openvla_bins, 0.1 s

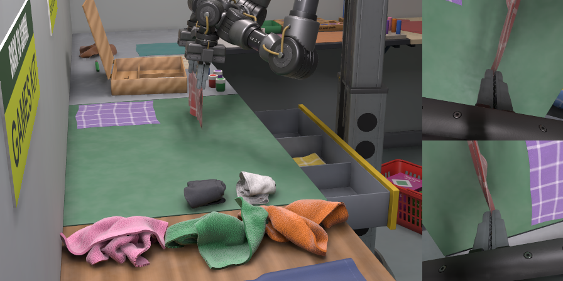R -59 -229 2079, -13 94 32, -98 -7 -20, 2. L -29 -163 1895, -13 94 32, 98 7 20, 2. Base. Camera 1437, -1 -94 -34

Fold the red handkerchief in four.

130 133 114 127 127 128 0 130 133 114 128 127 129 0 128 128 128
